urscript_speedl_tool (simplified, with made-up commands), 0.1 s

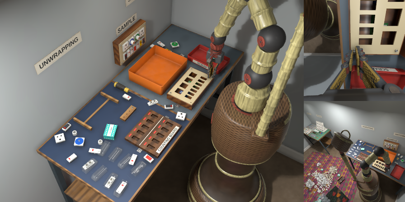R 362 1409 1463, 0 100 -1, -85 1 52, 8. Base. Camera 1474, 0 75 66, 100 0 0

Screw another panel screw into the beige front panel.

speedl(in_tool([-0.001, -0.017, 0.000, -0.02, 0.02, 2.08]), a=5)
rq_move(255)
set_base([0.000, 0.000, 0.00])
